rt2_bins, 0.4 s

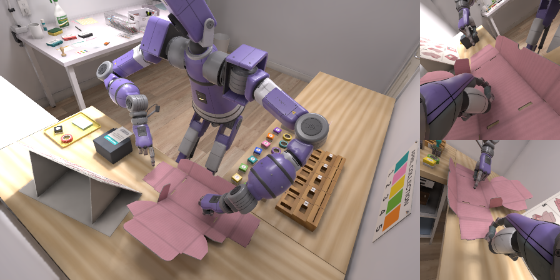R 336 -62 52, 2 -1 -100, 61 79 1, 0, tips 33 78 94, 28 109 121, 5 40 64, -10 38 59. L 383 311 15, 0 6 -100, -6 100 6, 0, tips 33 -78 94, 29 -110 121, 6 -40 64, -10 -38 58. Base. Camera 817 503 838, -63 -35 -69, -56 83 9

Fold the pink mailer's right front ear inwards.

0 102 195 143 124 117 183 255 128 128 128 128 128 128 128 128 128 128 128 128 128 128 128 128 128 128 255 128 128 128 128 128 128 128 128 128 128 128 128 128 128 128
